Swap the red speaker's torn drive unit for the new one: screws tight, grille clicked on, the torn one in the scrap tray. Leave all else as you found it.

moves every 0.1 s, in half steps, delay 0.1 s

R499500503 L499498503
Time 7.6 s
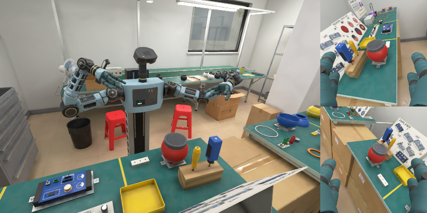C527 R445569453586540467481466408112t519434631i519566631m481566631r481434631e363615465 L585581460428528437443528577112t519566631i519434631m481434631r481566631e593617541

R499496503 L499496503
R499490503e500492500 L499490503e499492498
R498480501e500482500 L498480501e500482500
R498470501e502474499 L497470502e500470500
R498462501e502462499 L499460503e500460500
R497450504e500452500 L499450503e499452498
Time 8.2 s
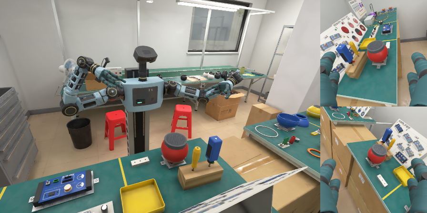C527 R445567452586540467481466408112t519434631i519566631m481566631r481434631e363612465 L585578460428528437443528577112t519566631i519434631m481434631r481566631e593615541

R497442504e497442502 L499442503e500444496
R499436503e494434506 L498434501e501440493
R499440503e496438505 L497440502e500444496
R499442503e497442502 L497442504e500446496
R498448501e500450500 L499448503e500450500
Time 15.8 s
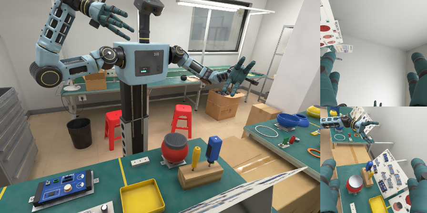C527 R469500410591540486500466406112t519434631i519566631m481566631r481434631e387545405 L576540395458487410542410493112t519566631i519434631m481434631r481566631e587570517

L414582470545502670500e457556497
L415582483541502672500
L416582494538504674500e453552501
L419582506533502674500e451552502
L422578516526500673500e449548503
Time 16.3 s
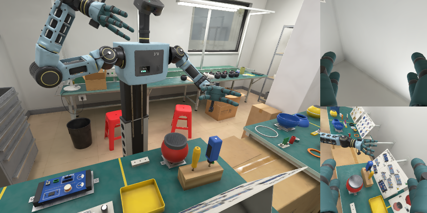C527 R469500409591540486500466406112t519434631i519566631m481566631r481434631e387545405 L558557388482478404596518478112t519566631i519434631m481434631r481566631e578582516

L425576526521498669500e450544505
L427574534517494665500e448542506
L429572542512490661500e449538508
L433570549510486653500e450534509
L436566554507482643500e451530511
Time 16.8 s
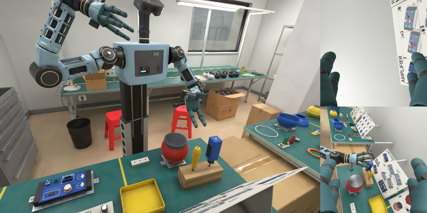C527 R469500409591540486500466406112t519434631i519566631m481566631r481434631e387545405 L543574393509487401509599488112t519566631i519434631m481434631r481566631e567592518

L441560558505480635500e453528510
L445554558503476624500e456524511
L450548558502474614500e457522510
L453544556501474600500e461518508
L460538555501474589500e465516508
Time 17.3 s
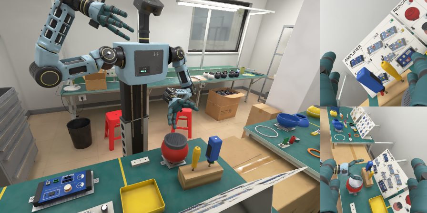C527 R469500409591540486500466406112t519434631i519566631m481566631r481434631e387545405 L530588405527509404423562484112t519566631i519434631m481434631r481566631e557598520

L464532550502474577500e470512508
L470524544501476564500e473510506
L475518537499480551500e478508506
L483514530499484539500e484506504
L488510523501488527500e488504502
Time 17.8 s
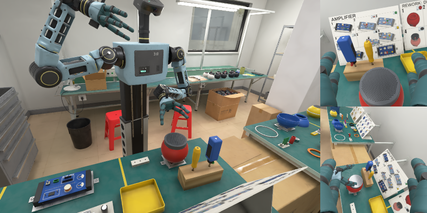C527 R469500409591540486500466406112t519434631i519566631m481566631r481434631e387545405 L522595415533527410406511468112t519566631i519434631m481434631r481566631e550600522

hold
hold
hold
L501500502498500501500
hold
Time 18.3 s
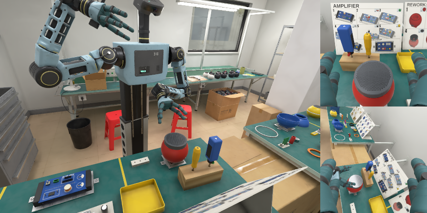C527 R469500409591540486500466406112t519434631i519566631m481566631r481434631e387545405 L521597417535531412407500464112t519566631i519434631m481434631r481566631e549601523

hold
L500498504500500500500
Re519504485
Re534510472
Re548510464
Re555514460
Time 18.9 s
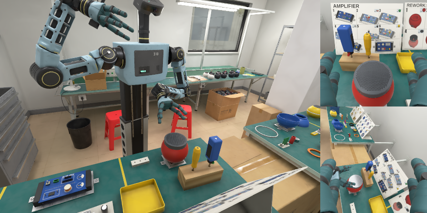C527 R469500409591540486500466406112t519434631i519566631m481566631r481434631e389546403 L520597417535531411407500464112t519566631i519434631m481434631r481566631e548601523

R505504502501502502500e554510465 L501506502
R522524494504510507500e527508483 L502530503
R544546485506518515500 L500560504
R567574472511528524500 L500592504
R585592464514536529500e465458515 L500610504
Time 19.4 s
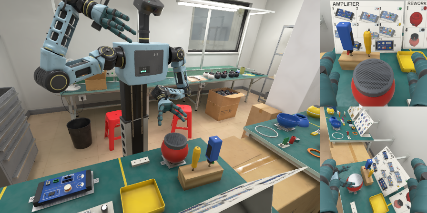C527 R472503408588543482496468405112t519434631i519566631m481566631r481434631e397548398 L521601417535531411407500463112t519566631i519434631m481434631r481566631e549601524

R593606457515542531500e494448497 L500604504e479504528
R595614456516544532500e548462466 L500586504e470508528
R594616459519546533500 L500552504e473508522
R595620465520548532500
R593624473523550533500e630506450
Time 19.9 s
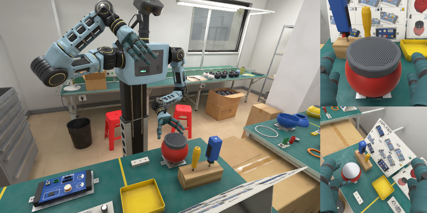C527 R491526398568565466475477406112t519434631i519566631m481566631r481434631e401540394 L520621417535531411407500463112t519566631i519434631m481434631r481566631e544602529

R589626482527550531500e618498466
R583630493530552529500e608498476
R577634498532554528500e607508486
R572638506534554527500e604510494
R567642513537554525500e598522503
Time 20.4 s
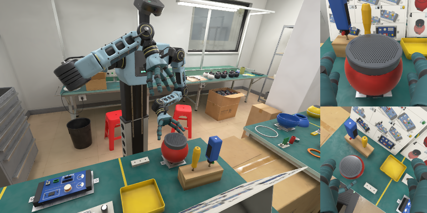C527 R509554393535586462446486417112t519434631i519566631m481566631r481434631e427541387 L521622417535531411407500463112t519566631i519434631m481434631r481566631e544602530

R558644522540554521500e586538509
R551646533542556518500e573558516
R542644543545556514500e560566521
R535638547544552512500
R528618542537544509500
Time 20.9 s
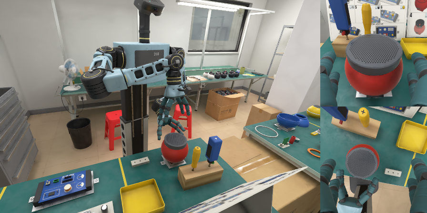C527 R522586398508598482418496443112t519434631i519566631m481566631r481434631e445549389 L521622417535531411407500464112t519566631i519434631m481434631r481566631e544602530

R521590534527534508500
R512554521516522505500
R504526511
hold
hold
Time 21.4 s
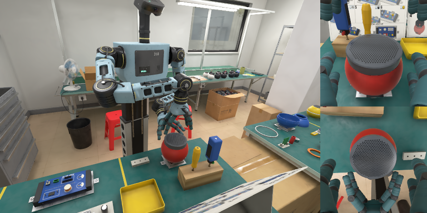C527 R526603404499600500407499464112t519434631i519566631m481566631r481434631e451558393 L521622417535531411407500464112t519566631i519434631m481434631r481566631e544602530

hold
hold
hold
R499498503e499508503
Re500512504
R498498505
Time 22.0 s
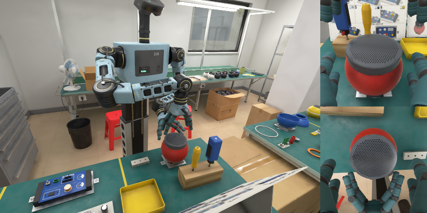C527 R526604404500600500407500464112t519434631i519566631m481566631r481434631e451559393 L521622417535531411407500464112t519566631i519434631m481434631r481566631e544602530

hold
R499498503
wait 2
Lt500502499i500498499m500498499r500502499
Lt500510495i500490495m500490495r500510495
Lt500520489i500480489m500480489r500520489
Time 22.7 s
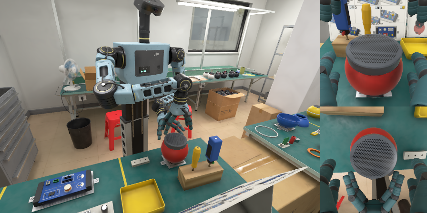C527 R526604404499600500407500464112t519434631i519566631m481566631r481434631e451560394 L521622417535531411407500464112t519566631i519434631m481434631r481566631e544602530

Lt500524484i500475484m500475484r500525484
Lt500519486i500479485m500479485r500521485
hold
hold
Li500498498m500498498r500502498
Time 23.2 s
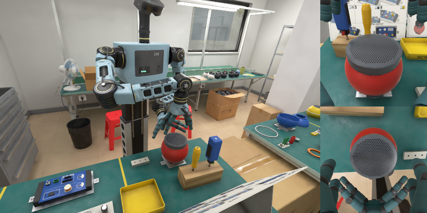C527 R526604404500600500407500464112t519434631i519566631m481566631r481434631e451560394 L521622417535531411407500464112t519592614i519408615m481408615r481592615e544602530

hold
Rt500498499i500502499m500502499r500498499
Rt500490495i500510495m500510495r500490495
Rt500480489i500520489m500520489r500480489
Rt500476484i500525484m500525484r500475484
Rt500481486i500521485m500521485r500479485
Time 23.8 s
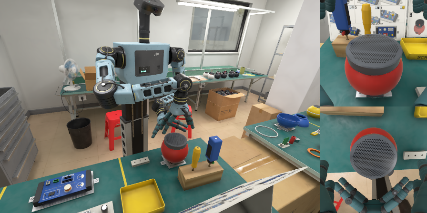C527 R526604404500600500407500464112t519420624i519578625m481578625r481422625e451560394 L521622417535531411407500464112t519593614i519406613m481406613r481594613e544602530

hold
hold
hold
R499502503t500499500i500499500m500499500r500501500 L500502500t500499500i500501501m500501501r500499501
R499520503t500513509i500487509m500487509r500513509 L504518486t500487509i500513509m500513509r500487509
R499540503t500513509i500487509m500487509 L509536472t500487509e475506489
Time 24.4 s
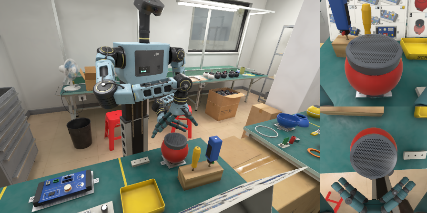C527 R526604404500600500407500464112t519406613i519594613m481594613r481406613e451560394 L521622417535531411407500464112t519592614i519406613m481406613r481594613e544602530

R498552501t500511506i500488508m500488508r500513508 L514548460t500487508i500512508m500512508r500488508e460508486
R499552498499500498500t500503501i500496502m500496502r500504502 L512550461t500497501i500510506m500510506r500490506e457508485
R498536501t500502500i500497501m500497501r500503501 L508534473t500496502i500503501m500503501r500497501e471506489
Ri500497502m500497502r500502501 L502518487i500502501m500502501r500498501
Rt500505503i500492505m500492505r500507504 Lt500498501i500505502m500505502r500496502
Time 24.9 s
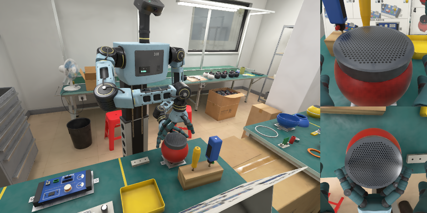C527 R526613404500600500407500464112t519419622i519581622m481581622r481419622e450564395 L523631410535531411407500463112t519579623i519421623m481421623r481579623e538603527

Rt500502501i500498501m500498501r500502501 Lt500494503i500514507m500514507r500486507
Rt500506503i500489505m500489505r500511505 Lt500497502i500505503m500505503r500495503
Rt500499500i500502498m500502498r500499499 Lr500497502
R498508501r500498499 Lt500491505i500507504m500496498
R498516501 Lt500490505i500509504r500503499
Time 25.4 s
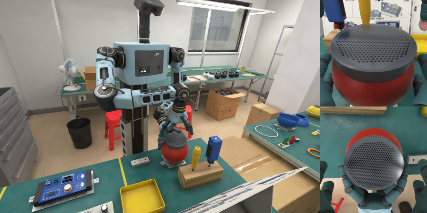C527 R526614404500600500407500464112t519425625i519573626m481572626r481427626e450564395 L523631410535531411407500464112t519573626i519428627m481427626r481572627e537604527

R498524501i500503499m500503499 Lt500490504i500509504
R499526503 Lt500493501i500496498
R499526503 Lt500487504i500521506m500515506r500484506
R499524503 Lt500476505i500540506m500532509r500467509
R499516503 Lt500468505i500557503m500545509r500453508
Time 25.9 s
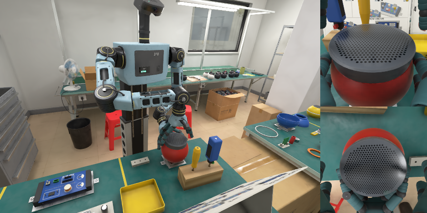C527 R526618404500600500407500464112t519422624i519578624m481578624r481423624e450566396 L523631409535531411407500464112t519564630i519431629m481426626r481573627e537604527

L501500502t500467504
Lm500541507r500458505
hold
hold
Rt500512507i500487507m500487507r500510506
Rr500510506
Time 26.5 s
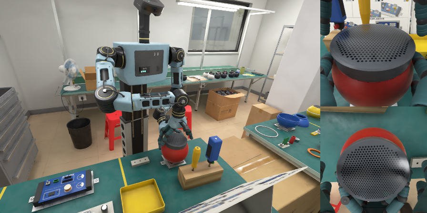C527 R526621404500600500407500464112t519422624i519578624m481578624r481423624e450567396 L523631410535531411407500464112t520563631i519434630m481429627r481568629e537604527

Rt500512506i500488506m500488506r500510506
Rt500511503i500490503m500489503r500510504
Rt500511501i500492501r500509502
Rt500506500m500494500r500508501
Rt500499500i500495500m500499500r500506500
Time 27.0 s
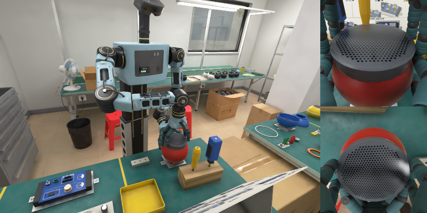C527 R526621404500600500407500464106t519439631i519562631m481562631r481438631e450567396 L523631410535531411407500464112t520563631i519434630m481429627r481568629e537604527

Rt500502501i500498501m500498501r500502501
Rt500518503i500475504m500475504r500524504
Rt500535502i500452500m500451500r500548501 Lt499468504i501554501m501539507r501458505
Rt500546498i500436491m500435491r500564492
Ri500436490r500563491
Rt499543498m500436490
hold
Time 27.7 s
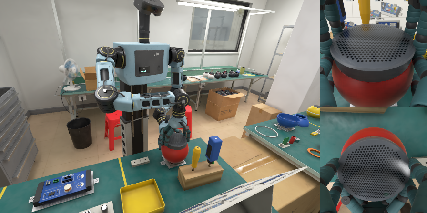C527 R526621405500600500407500464100t520443631i519559631m481559632r481442632e450567396 L523631410535531412407500463112t520563631i519434630m481429627r481568629e537604527

hold
R498492501
R498484501
R500476500
R498470501
R501460502 Lt498467504i501554501m501538507r501458505
R501450502e504476491
R501460502 Li501554501m501538507r501458505
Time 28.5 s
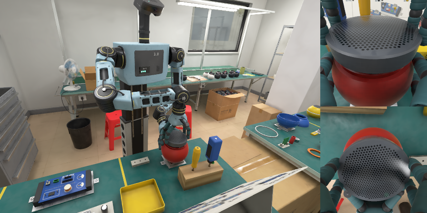C527 R526616404500600500407500464099t520443631i519559632m481559632r481443632e450565395 L523631410535531411407500463112t519563631i519434630m481429627r481568629e537604527

R498478501 Li501554501m501538507r501458505
Rt498541498i501437490m501437490r501561491 Li501554501m501538507r501458505
Li501554501m501538507r501458505
Ri501437491m501437491r501560492 Li501554501m501538507r501458505
R496498500500498500500i501438491m501438491r501560492 Lt499475504i501541504m501528507r501468506
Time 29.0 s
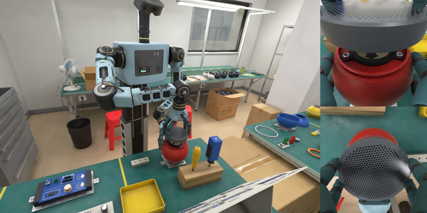C527 R526611404500600500407500464099t520443631i519559632m481559632r481443632e450563394 L523631410535531411407500463112t519563631i519434630m481429627r481568629e537603527

R474494494500490500500i501438491m501438491r501560492 Lt500492502i500514504m500509503r500490503
R445488487500480500500i501438491m501438491r501560492 Lt500501500i500499500m500499499r500501500
R408484478500468500500i501438491m501438491r501560492 Lt500503500i500497499m500497498r500503499
R381484472501458502500i501438491m502438491r502560492 Lt500504499i500495498m500495497r500504498
R367494467501454502500t498540498i502438491m502438491r502559492 Lt499518489i500483489m500479487r500515490
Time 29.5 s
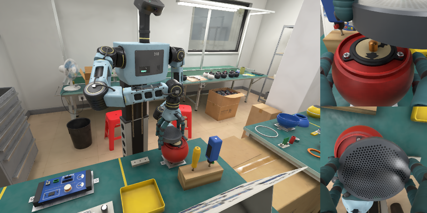C527 R515609401501600500412500452099t520444631i519559632m481559632r481443632e442562392 L524631410535531411407500464112t519567630i519432630m481427626r481571628e537603527

R361508465501452502500i502438491m502438491r502559492 Lt499529480i500475483m500479487r500523484
R362526467501452502500i502438491m502439491r502559492 L499496503t499523485i500480487m500484489r500518488
R365542468501452502500i502438491m502439491r502559492e367466524 L499492503t500510493i500489493m500493495r500509494e490502506
R373558470501454502500i502439492m502439492r502559493e381464532 L499490503t500502499m500501501e482504508
R379570472501456502500i502439492m502439492r502558493 L499490503e480504509
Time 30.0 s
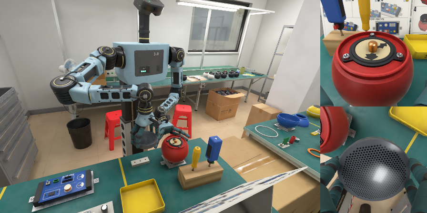C527 R486613393501600500435501424099t520444631i519559632m481559632r481443632e412557393 L523631409534531411407500464112t519591616i519409616m481407614r481590616e537603527

R387580474501454502500i502439492m502440492r502558493 L500492504i500501500e488502507
R391588474500452500500t497539499i502439492m502440492r502558493 L500492504i500501500e493500504
R397594475498452501500i502440492m502440492r502558493 L500490504
R402598477498454501500i502440492m502440492r502557493 L500488504
R419596481498462501500i502439492m502440492r503558493 L500482504
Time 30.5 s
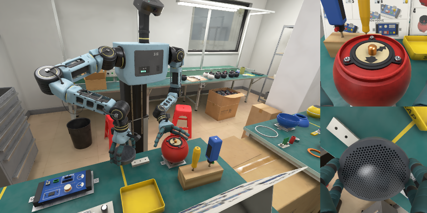C527 R462632387500600501465501406099t520444631i519559631m481559632r481443632e393551401 L523629410534531411407500464112t519591616i519411617m481409616r481590616e534604529

R438588487500470500500i503439492m503439492r503558493 L499468507
R465570494i503439492m503439492r503558493 L502436512
R484550500i503439492m503439492r503558493 L513410520503498501500
R497534502i503439492m503439492r503558493 L551404526511492503500e524496510
R500522504t498540499i503439492m503439492r503558493 L591418532521484509500e535496501
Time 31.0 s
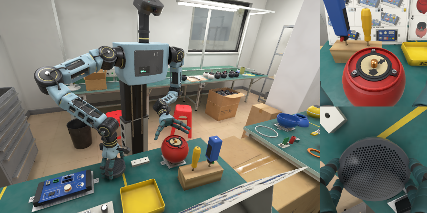C527 R452649384500600501481501402099t520443631i519559632m481559632r481443632e391552403 L524617412535532412407500463112t519591616i519412617m481409616r481590616e534604531

R502512503t498540498i503439491m503439491r503558492 L622436533528478514500e541496491
Ri503439491m503439491r503558492 L638448533531476515500e541494484
Ri503439491m503439491r503558492 L642456533532474516500e541494475
Ri503439492m503439492r503558493 L638458533530476517500e540492466
Ri503439492m503440492r503557493 L620464529527478515500e535492464
